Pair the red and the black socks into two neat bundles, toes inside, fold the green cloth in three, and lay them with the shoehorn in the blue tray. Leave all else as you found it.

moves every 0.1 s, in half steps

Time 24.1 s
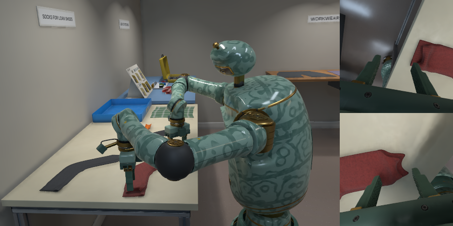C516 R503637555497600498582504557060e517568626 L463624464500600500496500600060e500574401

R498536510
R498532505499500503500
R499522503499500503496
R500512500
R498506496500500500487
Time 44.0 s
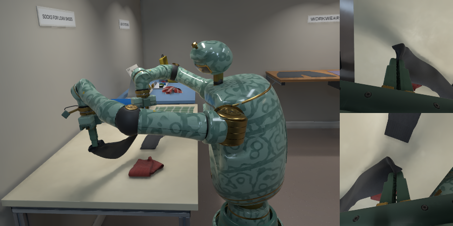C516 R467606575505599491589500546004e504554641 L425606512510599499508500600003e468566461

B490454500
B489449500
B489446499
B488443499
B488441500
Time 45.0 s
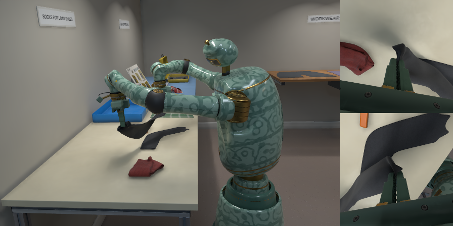C516 R486606633505599491589500546004e522554699 L443606571510599499508500600003e486566519

B490449499
B490453500
B491459500
B492463500
B494469500
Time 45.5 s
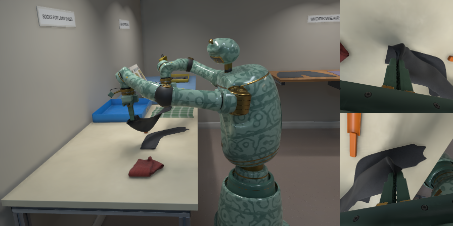C516 R493606657505599491589500546004e529554723 L450606595510599499508500600003e493566543

B495475500
B496482500
B497489500
hold
hold
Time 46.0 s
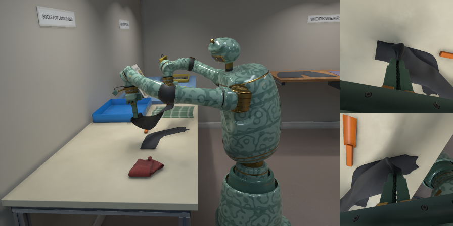C516 R496606665505599491589500546004e532554731 L453606603510599499508500600003e496566551

hold
hold
hold
hold
hold
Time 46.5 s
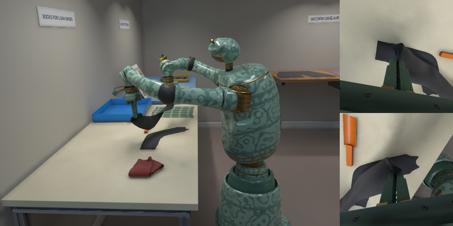C516 R496606665505599491589500546004e532554731 L453606603510599499508500600003e496566551

R498522501505498502500 L501522502500500506500
R496544500511498506500 L502544504500498511500
R498556496511498506500 L504558500501498513500
R504560494509498507500 L510560498502498510500
R514558492506498504500 L517558493501500508500
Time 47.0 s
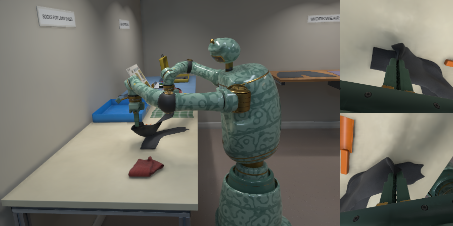C516 R495619664501600499588500547004e528558729 L454619603501600500507500600003e495574545

R522554486503500503500 L523556488500500504500
R529550481 L532552482
R535548479 L536548478
R539542475 L539542475
R541540474 L541540474e515532459
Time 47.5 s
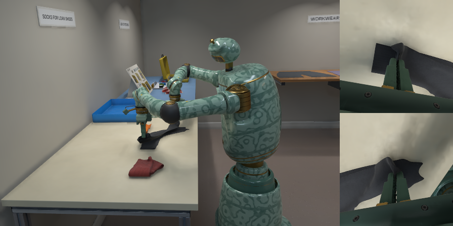C516 R504632659500600500588500547004e525565727 L462633597500600500507500600003e498583535

R537542476 L537542476
R530542483 L529544481
R518538490 L519540488
R509530496499500498513 L510532493500500500514
R512516502 L502518490500500500500
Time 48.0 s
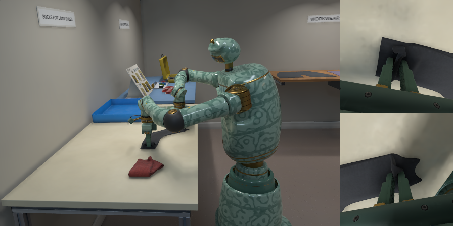C516 R509642655500600500588500547017e522571724 L468642593500600500507500600017e501590528

R516504506500500500526 L500506485500500500520
R517500510 L500504480
R517500510500500500518 L500504478499500498518
R519500509 L499504477
R517498510 L500500478
